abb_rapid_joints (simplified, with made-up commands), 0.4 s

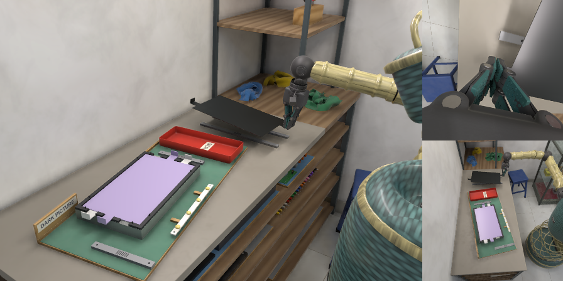R joints 155 83 35 104 -83 -92 -71, 623 -626 86, 11 1 -99, 99 -3 11, 2. Torso joints 434. Camera 30 712 741, 52 -72 -46, -81 -59 1
MoveAbsJ [154.8,82.9,35.1,103.6,-83.2,-91.6,-70.9], v10, fine, tool0;
g_MoveTo 1.7;
Set_torso [433.9];

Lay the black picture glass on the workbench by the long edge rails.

MoveAbsJ [149.3,86.4,39.6,101.3,-86.9,-91.9,-78.9], v200, fine, tool0;
g_MoveTo 0.0;
Set_torso [432.9];
